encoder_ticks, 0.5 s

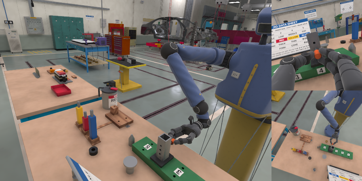R joints 100 3 -132 113 -22 -91 -99, 808 167 116, 97 23 -8, 20 -94 -28, 9, tips 0 -17 176, 15 15 178, -15 14 178. Torso joints 822. Base. Camera 1260 673 657, -36 -85 -39, -93 38 5
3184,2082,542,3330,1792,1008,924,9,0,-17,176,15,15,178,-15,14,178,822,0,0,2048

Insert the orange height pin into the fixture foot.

3189,2076,539,3313,1791,1025,930,0,0,-3,170,15,4,174,-15,4,175,822,0,0,2048
